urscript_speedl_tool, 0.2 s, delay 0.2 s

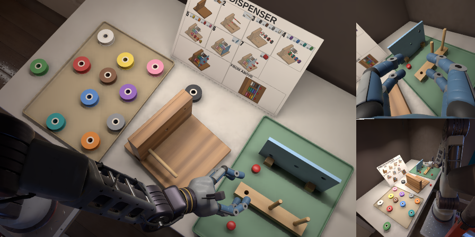R 143 931 181, 83 50 27, 19 21 -96, 43, tips 18 -30 146, 18 29 147, -18 30 147, -18 -30 146. Base. Camera 1124, -1 93 37, 100 1 0

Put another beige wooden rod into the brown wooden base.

speedl(in_tool([-0.034, 0.121, 0.107, 0.42, 0.44, -0.40]), a=5)
rq_move(168)
set_thumb([0.000, 0.000, 0.000])
set_index([0.000, 0.000, 0.000])
set_middle([0.000, 0.000, 0.000])
set_ring([0.000, 0.000, 0.000])
set_base([0.000, 0.000, 0.00])
